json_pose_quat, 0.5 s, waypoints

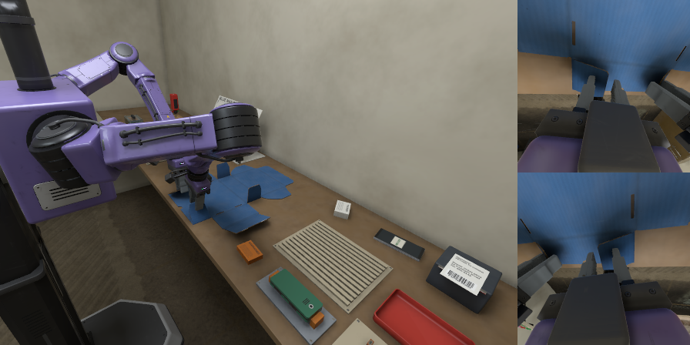R 375 -80 46, 0 20 -98, -3 -98 -20, 32. L 379 43 47, -1 -20 -98, -3 -98 20, 32. Base. Camera 50 -768 563, 59 66 -46, 76 -65 5
{"right": {"position": [0.375, -0.080, 0.046], "rotation": [0.102, -0.995, 0.015, 0.000], "gripper": 0.032}, "left": {"position": [0.379, 0.043, 0.047], "rotation": [0.102, 0.995, -0.017, -0.001], "gripper": 0.032}, "base": [0.000, 0.000, 0.000]}

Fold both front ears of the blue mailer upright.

{"right": {"position": [0.375, -0.075, 0.036], "rotation": [0.089, -0.996, 0.016, -0.002]}, "left": {"position": [0.379, 0.038, 0.036], "rotation": [0.091, 0.996, -0.017, -0.001]}}
